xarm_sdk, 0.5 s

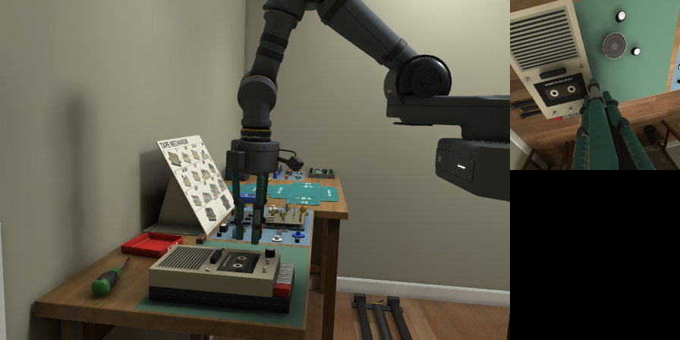R 528 -12 97, 2 0 -100, 49 -87 1, 32. Base. Camera 399 845 350, 14 -98 -13, -99 -15 3
arm.set_servo_cartesian([527.7, -11.6, 97.1, 179.3, -0.9, 29.5])
arm.set_gripper_position(214)
base.move(0.0, 0.0, 0.0)

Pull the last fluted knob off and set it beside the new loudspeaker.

arm.set_servo_cartesian([482.1, 20.6, 108.9, 179.8, -0.3, 29.4])
base.move(0.0, 0.1, 0.0)
